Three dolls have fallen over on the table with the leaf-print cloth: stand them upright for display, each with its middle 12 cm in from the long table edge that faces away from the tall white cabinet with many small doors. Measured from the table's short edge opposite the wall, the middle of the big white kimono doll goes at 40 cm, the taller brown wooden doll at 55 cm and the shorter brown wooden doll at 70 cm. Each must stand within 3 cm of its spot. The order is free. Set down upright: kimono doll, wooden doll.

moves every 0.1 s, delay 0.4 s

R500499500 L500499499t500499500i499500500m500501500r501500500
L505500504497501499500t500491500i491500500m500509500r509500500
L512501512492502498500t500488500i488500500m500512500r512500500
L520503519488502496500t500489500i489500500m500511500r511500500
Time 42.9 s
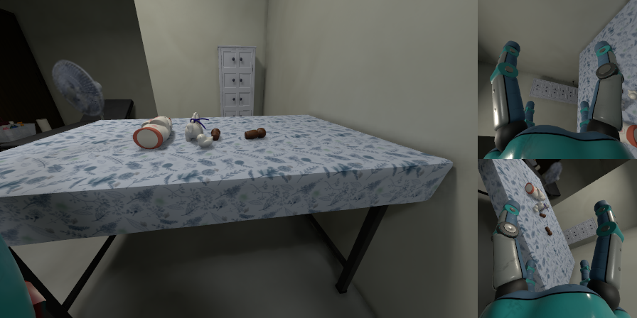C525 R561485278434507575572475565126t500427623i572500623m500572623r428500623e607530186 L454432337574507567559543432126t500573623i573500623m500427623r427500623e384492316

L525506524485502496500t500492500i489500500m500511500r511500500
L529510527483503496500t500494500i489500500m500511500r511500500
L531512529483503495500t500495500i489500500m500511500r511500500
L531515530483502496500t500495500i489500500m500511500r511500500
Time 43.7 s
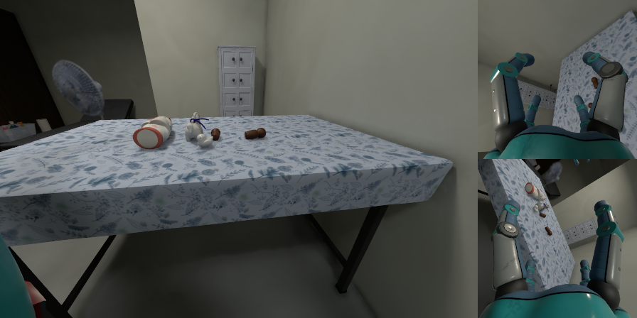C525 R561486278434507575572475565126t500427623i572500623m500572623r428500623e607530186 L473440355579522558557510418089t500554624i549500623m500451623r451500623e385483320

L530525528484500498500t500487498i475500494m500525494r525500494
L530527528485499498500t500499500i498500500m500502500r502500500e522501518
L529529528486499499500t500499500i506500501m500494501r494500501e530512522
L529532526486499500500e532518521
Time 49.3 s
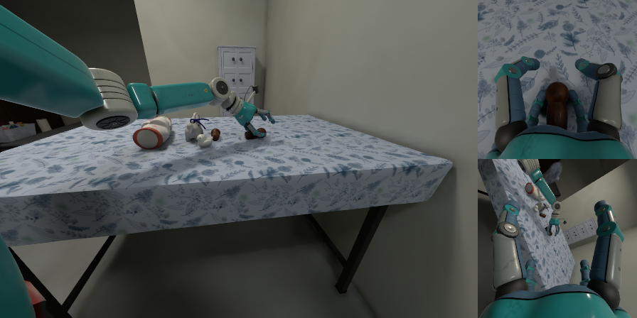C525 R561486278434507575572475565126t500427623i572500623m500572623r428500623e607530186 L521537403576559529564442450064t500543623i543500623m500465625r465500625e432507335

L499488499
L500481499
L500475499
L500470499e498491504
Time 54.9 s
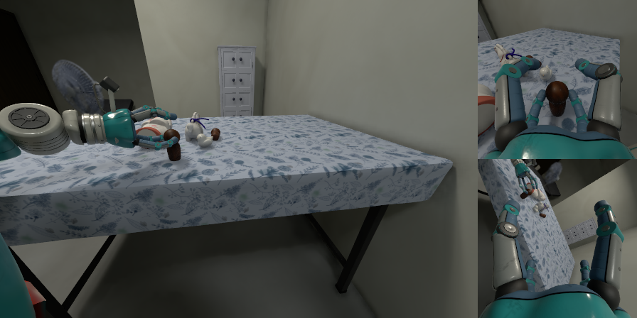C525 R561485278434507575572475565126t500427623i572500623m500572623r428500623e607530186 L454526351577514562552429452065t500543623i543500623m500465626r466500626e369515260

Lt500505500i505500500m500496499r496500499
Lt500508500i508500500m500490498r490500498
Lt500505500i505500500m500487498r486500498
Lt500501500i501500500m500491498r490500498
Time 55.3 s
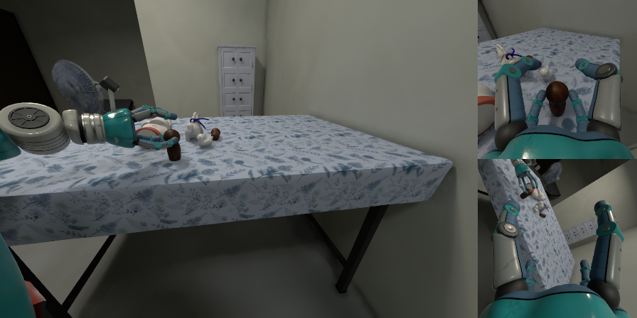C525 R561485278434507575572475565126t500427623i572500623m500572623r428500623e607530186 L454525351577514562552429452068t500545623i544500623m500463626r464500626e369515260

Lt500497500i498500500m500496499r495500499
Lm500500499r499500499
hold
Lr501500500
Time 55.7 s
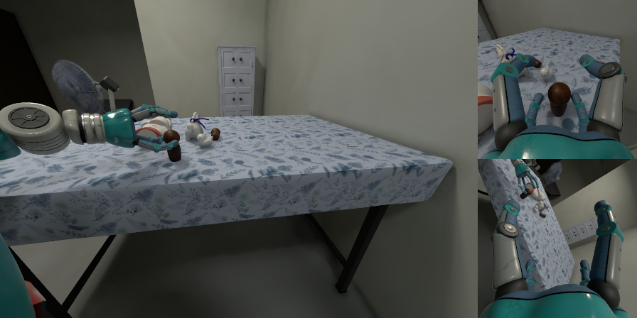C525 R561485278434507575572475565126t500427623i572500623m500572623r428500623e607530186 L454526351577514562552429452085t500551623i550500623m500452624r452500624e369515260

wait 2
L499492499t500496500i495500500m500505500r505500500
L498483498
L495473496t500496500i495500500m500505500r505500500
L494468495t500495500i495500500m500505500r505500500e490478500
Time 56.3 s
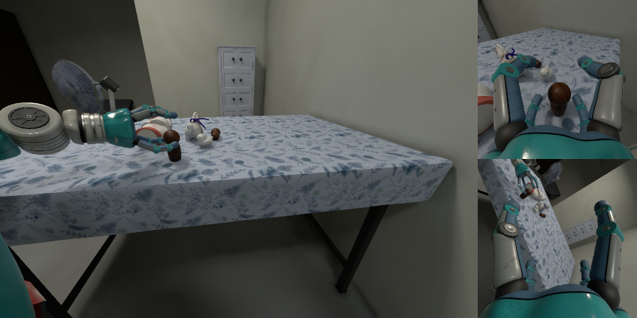C525 R561485278434507575572475565126t500427623i572500623m500572623r428500623e607530186 L454526351577514562552429452082t500548623i548500623m500452623r452500623e369515260

L499473504500499501500t500496499i494500499m500506499r506500499e497493506
L506480515499497502500t500499500i498500500m500502500r502500500e509517515
L510488522497493503500t500499500
L511493525496488504500
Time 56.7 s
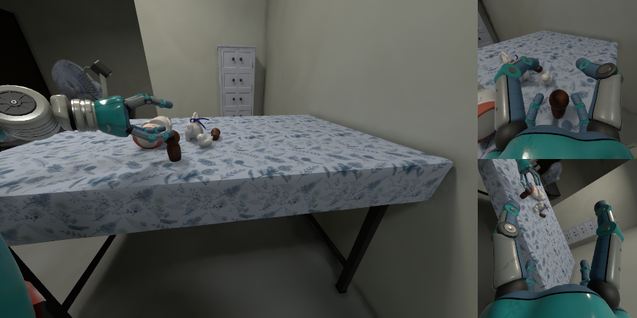C525 R561485278434507575572475565126t500427623i572500623m500572623r428500623e607530186 L452515350577514562552429452072t500543623i543500623m500457623r457500623e365506261

L511496526495485505500
L511497526494484506500
L511499526493484506500
L511500526493484505500
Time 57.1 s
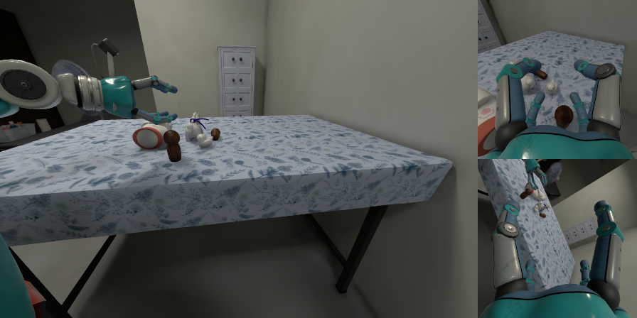C525 R561485278434507575572475565126t500427623i572500623m500572623r428500623e607530186 L455510359569520569560430460068t500541623i541500623m500460623r459500623e373520269

L510501525493484504500
L510501525493484504500
L511501525492485504500
L512502524492485504500e508474546
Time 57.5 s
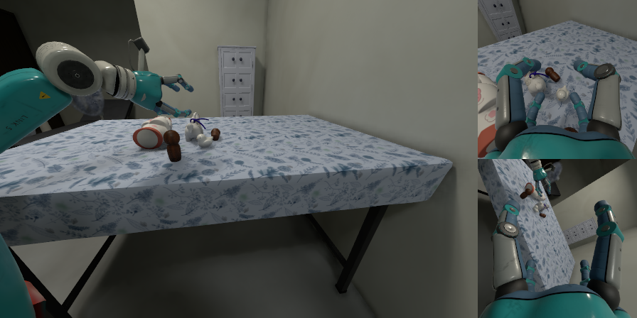C525 R561485278434508575572475565126t500427623i572500623m500572623r428500623e607530186 L460510371549532581572432483067t500540623i541500623m500459623r459500623e389532286

L512503523492485503500e488448551
L509504523492484502500e496450547
L509505524491484502500e514468538
L510505524491485501500e526479532
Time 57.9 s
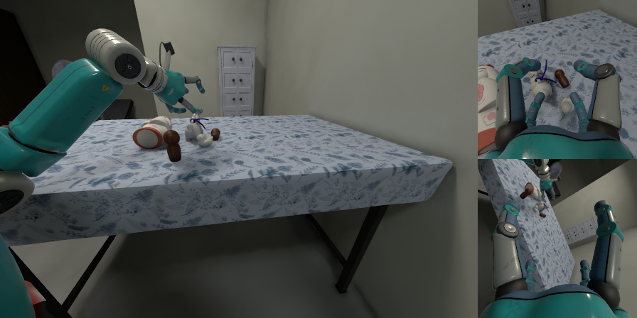C525 R561486278434507575572476565126t500427623i572500623m500572623r428500623e607530186 L465511382528543586576436508067t500540623i541500623m500459623r459500623e399529305

L510506523491485500500e530485527
L510507523492485500500e533489523
L511509522492485500500e534491520
L510511521492485499500e533492517
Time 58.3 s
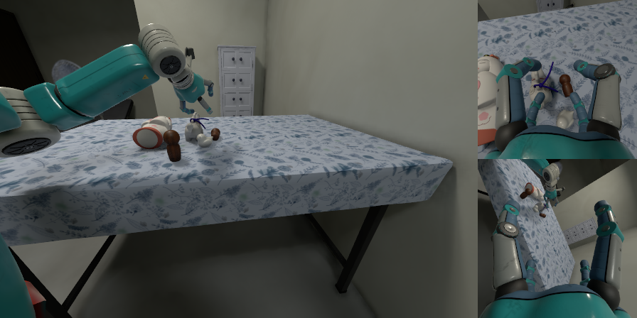C525 R561485278434507575572475565126t500427623i572500623m500572623r428500623e607530186 L468514393506554584573441533067t500540623i541500623m500459623r459500623e404513322

L508512518493487499500e528491514
L507513515494489499500e522490511
L504509509496493499500e513491507
L502504504498497499500e505494504
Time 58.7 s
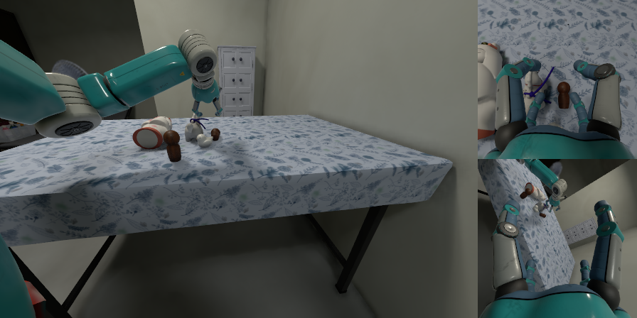C525 R561486278434508575572476565126t500427623i572500623m500572623r428500623e607530186 L472519403487564576562446556067t500540623i541500623m500459623r459500623e418508331

L500501501e500495502
Le498494502
L500499499500500500500
L499499499e498495502
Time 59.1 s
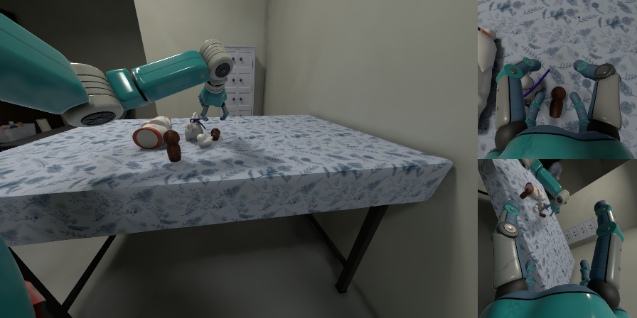C525 R561485278434507575572475565126t500427623i572500623m500572623r428500623e607530186 L474523407480569569555449567067t500540623i541500623m500459623r459500623e424505335

Le498494502
hold
hold
hold
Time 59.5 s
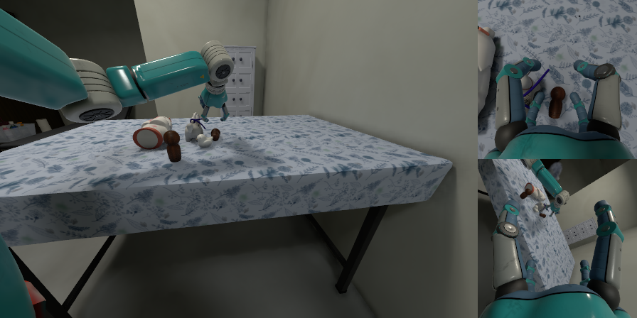C525 R561486278434507575572476565126t500427623i572500623m500572623r428500623e607530186 L474524407480569569554449567067t500540623i541500623m500459623r459500623e423503336

L501503499501499503500
L502507499502499506500e505498502
L503512499502499505500e503495503
L501516499501500503500e500496502
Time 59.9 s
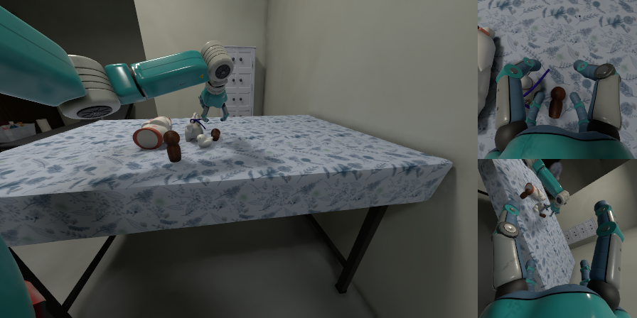C525 R561486278434507575572475565126t500427623i572500623m500572623r428500623e607530186 L474524407480569569554449567067t500540623i541500623m500459623r459500623e423502336

L500518499501500502500e499497501
L500518499e499496501
L500516499e500497501
L500512500e499499500
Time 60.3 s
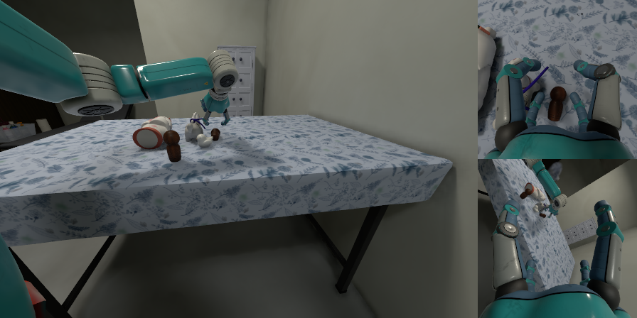C525 R561486278434507575572476565126t500427623i572500623m500572623r428500623e607530186 L475529407474566571557452566067t500540623i541500623m500459623r459500623e424500337

L499507500e500498501
L499502499e500495502
L499500499e500495502
Le500495502
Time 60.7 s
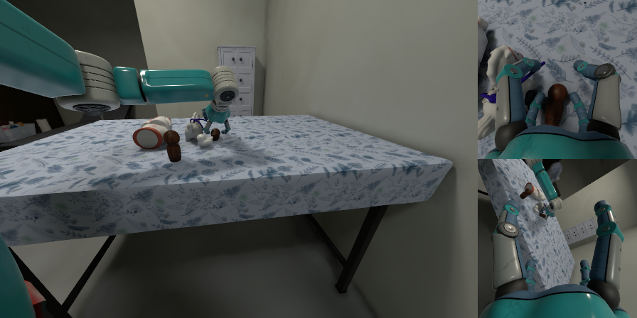C525 R561486278434507575572475565126t500427623i572500623m500572623r428500623e607530186 L475537407474565571558452566067t500540623i541500623m500459623r459500623e424499337

hold
Le501495502
hold
hold
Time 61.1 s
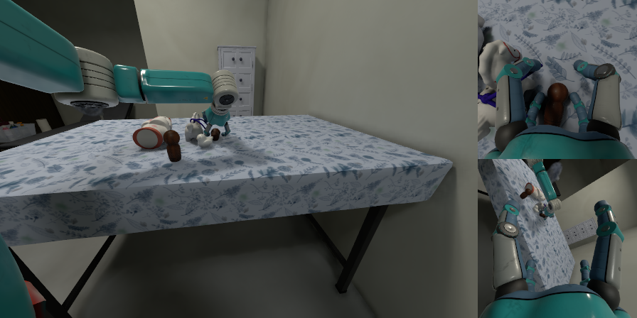C525 R561485278434507575572476565126t500427623i572500623m500572623r428500623e607530186 L475538407473565571558452566067t500540623i541500623m500459623r459500623e424497338

hold
Lm500504501r504500501
hold
Lm500504501r504500501
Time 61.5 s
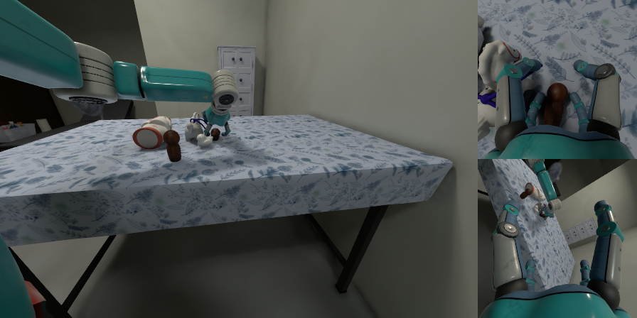C525 R561485278434507575572475565126t500427623i572500623m500572623r428500623e607530186 L475538407474565571558451566067t500540623i541500623m500459623r459500623e424496338

Lm500505501r505500501
Lm500505501r505500501
Lm500506500r506500500
Lm500506500r507500500
Lm500507499r508500499
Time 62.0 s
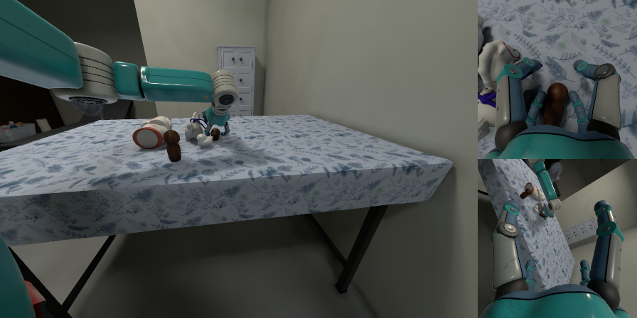C525 R561485278434507575572475565126t500427623i572500623m500572623r428500623e607530186 L475538407474565571558452566063t500540623i541500623m500464624r464500624e424496338

Lm500507499r508500498
hold
hold
L500492499r505500499
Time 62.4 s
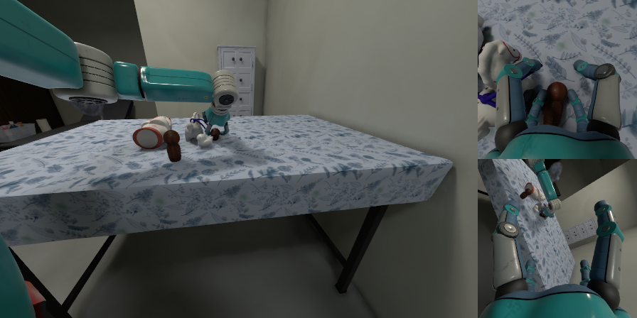C525 R561485278434507575572475565126t500427623i572500623m500572623r428500623e607530186 L475538407474565571558452566059t500540623i541500623m500468625r468500625e424496338

L500483499m500507499
L500471500499500500500
L500464500
L499463500
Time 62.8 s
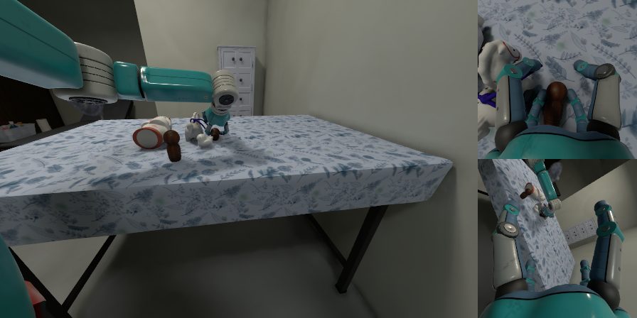C525 R561485278434507575572475565126t500427623i572500623m500572623r428500623e607530186 L475537407474565571558452566059t500540623i541500623m500468625r469500625e424495338

L499467499
L500480499
hold
hold
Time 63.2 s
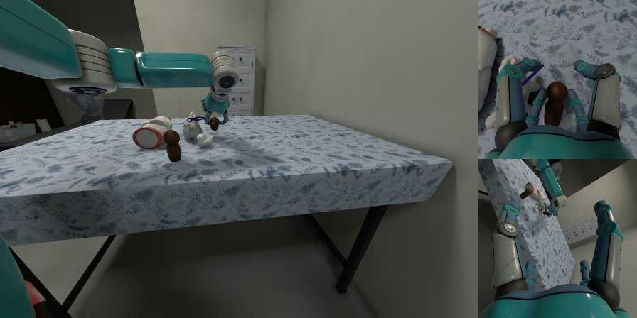C525 R561485278434507575572475565126t500427623i572500623m500572623r428500623e607530186 L475524407474566570558452566059t500540623i541500623m500468625r468500625e423489339

hold
L500486497
L500472495m500504499r503500499
L501460492500503500500
L503454487500507500500
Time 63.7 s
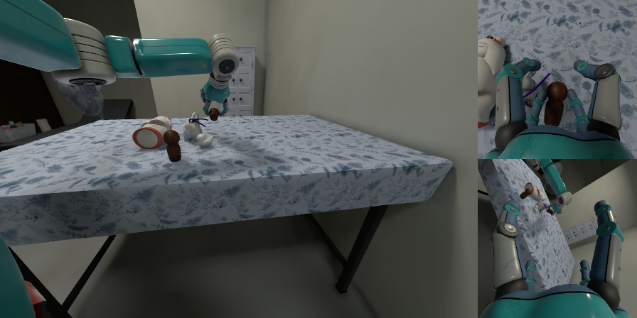C525 R561485278434507575572476565126t500427623i572500623m500572623r428500623e607530186 L475519407473566570558452566059t500540623i541500623m500468625r468500625e423487340

L505450481500511499500r504500499
L505453476500515500500
L506460473501517500500
L507470472501518500500
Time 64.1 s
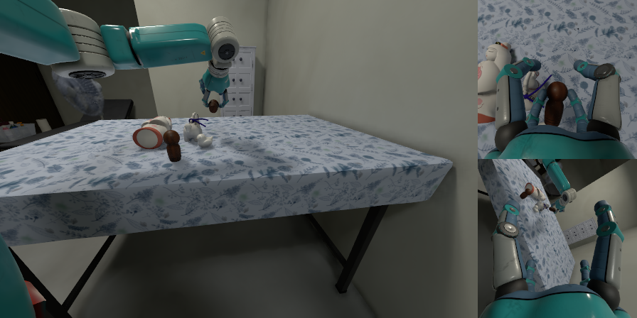C525 R561485278434507575572475565126t500427623i572500623m500572623r428500623e607530186 L476506405476566571560452565059t500540623i541500623m500468625r468500625e421480340

L507481471502519498500
L506489472503518496500
L505496473504518495500
L506501474504517494500
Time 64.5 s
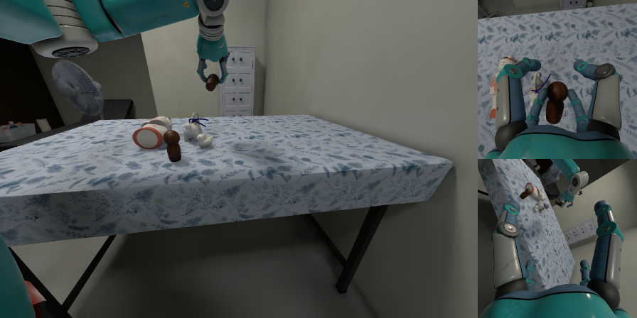C525 R561485278434507575571475565126t500427623i572500623m500572623r428500623e607530186 L479488394493565575572451549059t500540623i541500623m500468625r468500625e414472338

L506507475504517493500
L506511475504517492500
L506516475504516491500
L506521476504516491500
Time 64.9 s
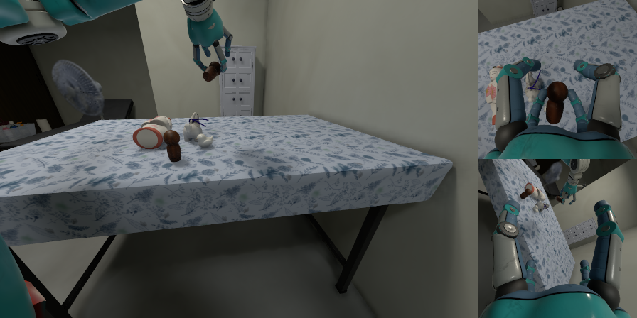C525 R561485278434507575571475565126t500427623i572500623m500572623r428500623e607530186 L483485382518561577580445525059t500540623i541500623m500468625r468500625e402469333

L506527477503516490500
L506533477503516490500
L506539478502515490500
L506543480501514491500e485547489
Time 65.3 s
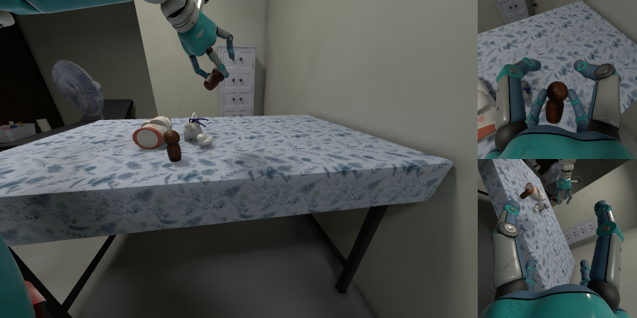C525 R561485278434507575571475565126t500427623i572500623m500572623r428500623e607530186 L486491372544552573576435501059t500540623i541500623m500468625r468500625e390466324

L504541485501511492500e488569485
L501535491501507494500e492570480
L500526494500505497500e496553481
L500519496500503498500e499535485
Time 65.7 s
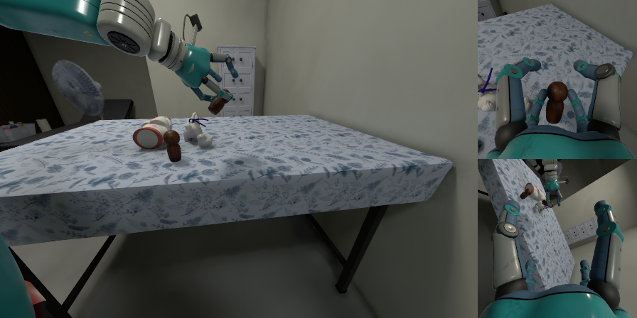C525 R561485278434507575572475565126t500427623i572500623m500572623r428500623e607530186 L490506362566542562564425482059t500540623i541500623m500468625r468500625e383475318

L500510498
hold
hold
hold
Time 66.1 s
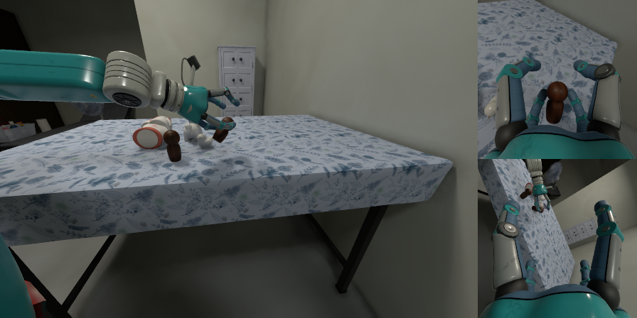C525 R561485278434508575572475565126t500427623i572500623m500572623r428500623e607530186 L491521358575536555556421475059t500540623i541500623m500468625r468500625e380498310

hold
hold
hold
hold
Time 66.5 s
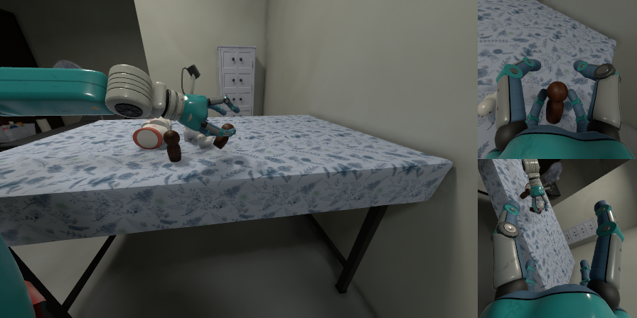C525 R561486278434507575572475565126t500427623i572500623m500572623r428500623e607530186 L491523358576536555556421475059t500540623i541500623m500468625r468500625e380499310

Lm500502499r502500499
hold
hold
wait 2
Lm500502500r501500500
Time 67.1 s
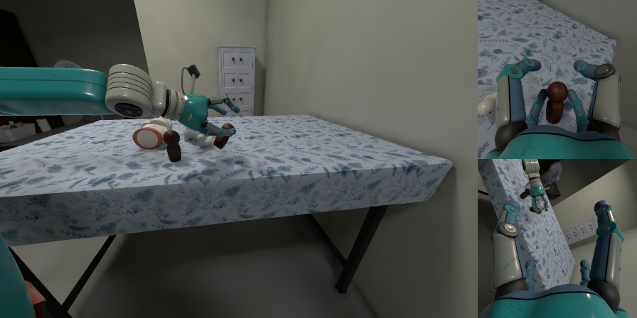C525 R561486278434507575572475565126t500427623i572500623m500572623r428500623e607530186 L491523358576536555556421475059t500540623i541500623m500468625r467500625e380499310

hold
hold
hold
hold
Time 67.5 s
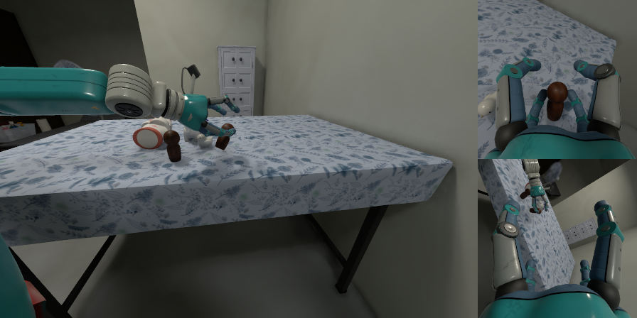C525 R561486278434507575572475565126t500427623i572500623m500572623r428500623e607530186 L491523358576536555556421475059t500540623i541500623m500468625r467500624e380499310

L500499499504498497500e504536483
L500499499507495494500e512570464
L499500499508493493500e523581450
L499499499510493493500e535576443
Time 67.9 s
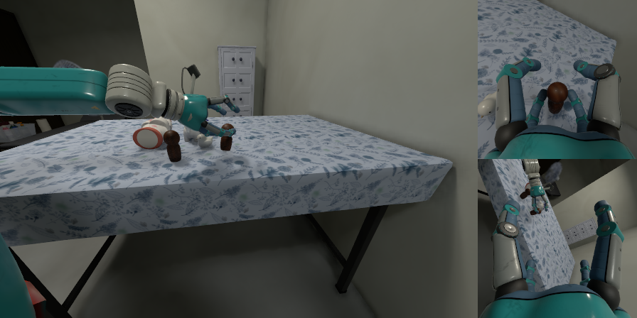C525 R561486278434507575572475565126t500427623i572500623m500572623r428500623e607530186 L491523358576536555556421475059t500540623i541500623m500468625r467500625e380499310

L499500499511492492500e546570437
L499502500512491491500e555559435
L499502500512491492500e554542440
L499503499511491493500e545525451
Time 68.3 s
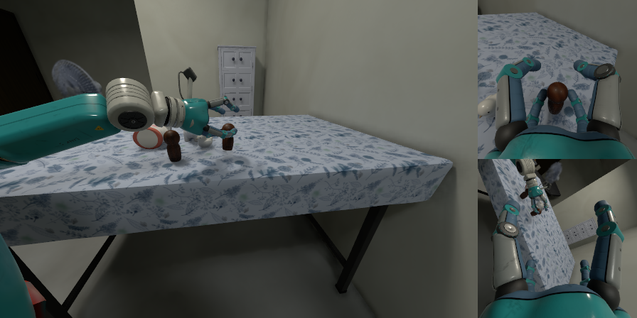C525 R561485278434508575571475565126t500427623i572500623m500572623r428500623e607530186 L491523357573522565551419470059t500540623i541500623m500468625r467500625e390530291

L499505499509493494500e532514465
L500508499507495495500e519507477
L500510500e508502487
L500509499501499499500e503500492
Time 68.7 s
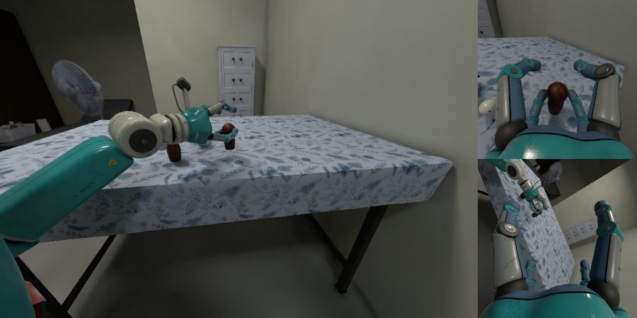C525 R561485278434507575572475565126t500427623i572500623m500572623r428500623e607530186 L490524357565502576546419462059t500540623i541500623m500468625r467500625e411549266

L499506499e501500496
Le500500498
L500500500
hold
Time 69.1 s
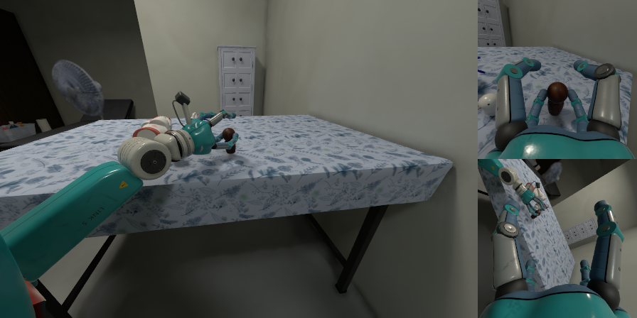C525 R561485278434508575572475565126t500427623i572500623m500572623r428500623e607530186 L490528357562494578544420459059t500540623i541500623m500468625r467500625e417551259

hold
hold
hold
L500497500
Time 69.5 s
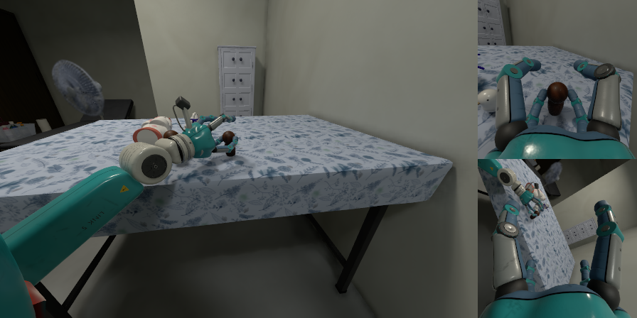C525 R561485278434507575572475565126t500427623i572500623m500572623r428500623e607530186 L490529357562494579544420459059t500540623i541500623m500468625r467500625e417551258

hold
hold
hold
L500500500499501502500
L500501500497501504500e502501502
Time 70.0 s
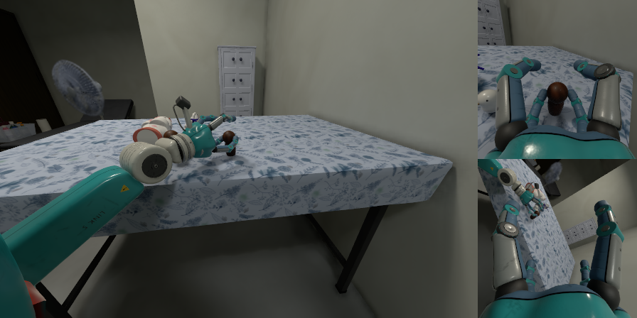C525 R561485278434507575572475565126t500427623i572500623m500572623r428500623e607530186 L490529357562494578544420459059t500540623i541500623m500468625r467500625e417551259

L500501501497501504500
L501500500497501504500e506502500
L500500500
L500500500499500501500
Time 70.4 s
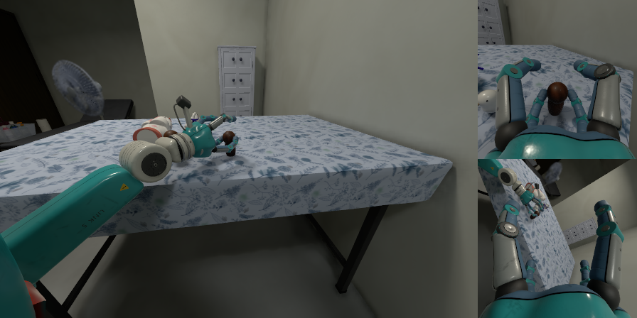C525 R561486278434507575572475565126t500427623i572500623m500572623r428500623e607530186 L490529358562498578546420461059t500540623i541500623m500468625r467500625e417551259

hold
hold
Lm500501500r501500500
Lm500501500r501500500
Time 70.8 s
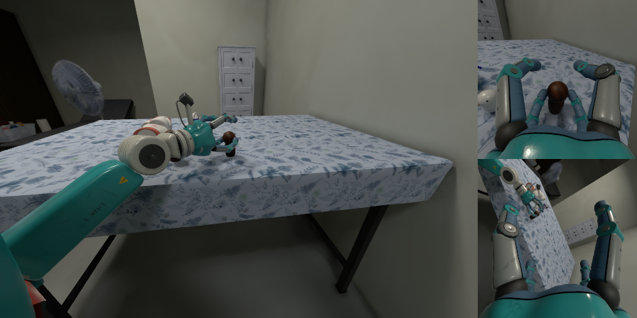C525 R561485278434507575572475565126t500427623i572500623m500572623r428500623e607530186 L490530358563502578549421463059t500540623i541500623m500468625r467500625e419551260

Lt500501500i501500500m500499500r499500500
Lt500503500i503500500m500498500r498500500
Lt500504500i504500500m500496500r496500500
Lt500505500i505500500m500495500r495500500
Lt500505500i506500500m500487499r488500499
Lt500502500i502500500m500488498r490500499
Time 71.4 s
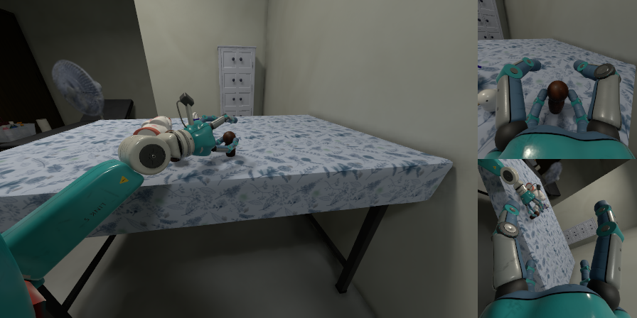C525 R561485278434507575572475565126t500427623i572500623m500572623r428500623e607530186 L491530358563502578549421463059t500541623i541500623m500468625r466500625e419551260

Lt500499500i499500500m500492498r494500499
Lm500497499r498500499
hold
hold
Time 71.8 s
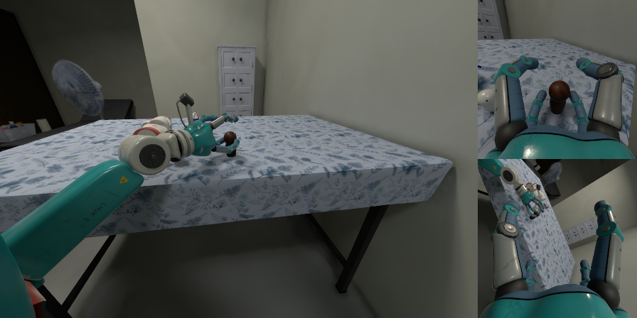C525 R561485278434507575572475565126t500427623i572500623m500572623r428500623e607530186 L490530358563502578549421463073t500546623i546500623m500459625r458500625e419551260

L500498499
R500493499e503491496 L500493499e506496497
R499485499e507479494 L500484500e511489494
R499477499e508470494 L499476500501500500500e513483494
R499473499e508468495 L499473500m500501500e513481494
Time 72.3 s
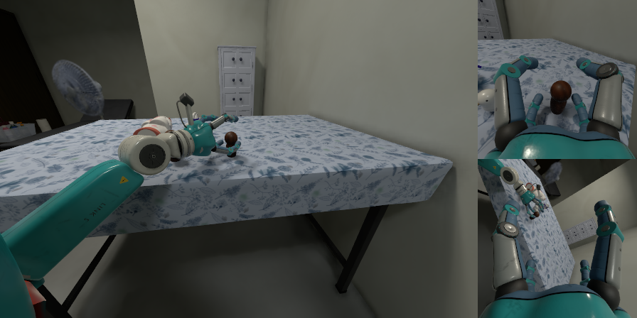C525 R561485278434507575572475565126t500427623i572500623m500572623r428500623e607530186 L490530358563502578549421463077t500545623i545500623m500454623r455500623e419551259

R500474499e506470496 L500474499e511481496
R500477500e504473496 L500477499e509481496
R500479500e502475496 L499479500e507480496
R500482500e501476494 L500482500e506480496
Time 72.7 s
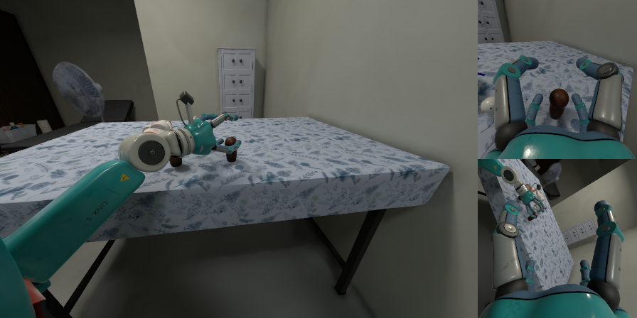C525 R561483277435507576572475564126t500427623i572500623m500572623r428500623e610524183 L491528358564502577548421462077t500545623i545500623m500454623r455500623e424550259

R500487500e499480493 L500488500e504481495
R500495500e500489495
hold
hold
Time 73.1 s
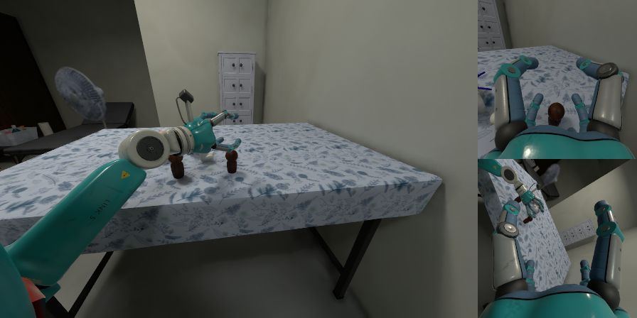C525 R565478279434507575571475566126t500427623i572500623m500572623r428500623e616516184 L494522359563502578549421463076t500545623i545500623m500455623r455500623e431546256

hold
hold
L498485500t500506500i506500500m500494500r494500500
L496471502t500514500i514500500m500485500r486500500
